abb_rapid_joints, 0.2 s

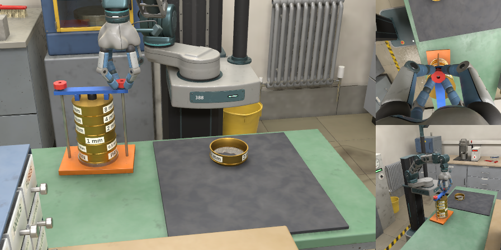R joints 129 -112 37 53 -7 90 44, 414 -253 246, 0 0 -100, 61 -79 0, 26, tips 0 -23 156, 23 0 157, 0 23 157, -24 0 157. Torso joints 574. Base. Camera 1612 -211 707, -89 10 -45, 11 99 0
MoveAbsJ [128.6,-112.3,37.3,52.9,-7.4,89.7,43.6], vmax, fine, tool0;
g_MoveTo 26.4;
Set_thumb [0.0,-22.7,156.3];
Set_index [23.1,0.0,157.2];
Set_middle [0.0,22.7,156.9];
Set_ring [-23.6,0.0,157.5];
Set_torso [574.1];
Set_base [0.0,0.0,0.0];

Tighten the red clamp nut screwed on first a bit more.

MoveAbsJ [127.5,-112.3,36.3,54.2,-2.1,89.5,54.8], vmax, fine, tool0;
g_MoveTo 12.0;
Set_thumb [0.0,-8.5,149.2];
Set_index [-3.2,0.0,143.4];
Set_middle [0.0,-1.5,143.5];
Set_ring [2.8,0.0,143.6];
Set_torso [572.5];
